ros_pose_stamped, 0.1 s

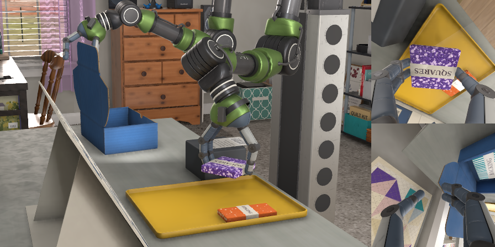R 620 -190 228, 61 31 -73, -74 56 -38, 33, tips 0 -26 145, 12 25 146, -12 24 146. L 452 507 73, 1 1 -100, -52 85 0, 81, tips 0 50 145, 12 -49 146, -12 -49 146. Base. Camera 1028 1551 454, -40 -88 -24, -91 41 1
right_pose: {position: {x: 0.6203, y: -0.1898, z: 0.2282}, orientation: {x: -0.468, y: 0.802, z: -0.020, w: 0.370}}
right_gripper: {position: 0.0332}
right_thumb: {thumb_x: 0.0000, thumb_y: -0.0258, thumb_z: 0.1452}
right_index: {index_x: 0.0115, index_y: 0.0247, index_z: 0.1464}
right_middle: {middle_x: -0.0115, middle_y: 0.0244, middle_z: 0.1461}
left_pose: {position: {x: 0.4521, y: 0.5073, z: 0.0733}, orientation: {x: -0.270, y: 0.963, z: 0.001, w: 0.006}}
left_gripper: {position: 0.0814}
left_thumb: {thumb_x: 0.0000, thumb_y: 0.0496, thumb_z: 0.1454}
left_index: {index_x: 0.0115, index_y: -0.0489, index_z: 0.1464}
left_middle: {middle_x: -0.0115, middle_y: -0.0491, middle_z: 0.1464}
base: {forward: 0.0000, left: 0.0000, turn_left: 0.000}

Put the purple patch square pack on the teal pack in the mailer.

right_pose: {position: {x: 0.6199, y: -0.1901, z: 0.2283}, orientation: {x: -0.468, y: 0.802, z: -0.020, w: 0.370}}
right_thumb: {thumb_x: 0.0000, thumb_y: -0.0255, thumb_z: 0.1451}
right_index: {index_x: 0.0115, index_y: 0.0245, index_z: 0.1464}
right_middle: {middle_x: -0.0115, middle_y: 0.0241, middle_z: 0.1462}
left_pose: {position: {x: 0.4557, y: 0.4769, z: 0.1357}, orientation: {x: -0.343, y: 0.934, z: 0.023, w: 0.097}}
left_gripper: {position: 0.0661}
left_thumb: {thumb_x: 0.0000, thumb_y: 0.0413, thumb_z: 0.1455}
left_index: {index_x: 0.0115, index_y: -0.0417, index_z: 0.1466}
left_middle: {middle_x: -0.0115, middle_y: -0.0428, middle_z: 0.1466}
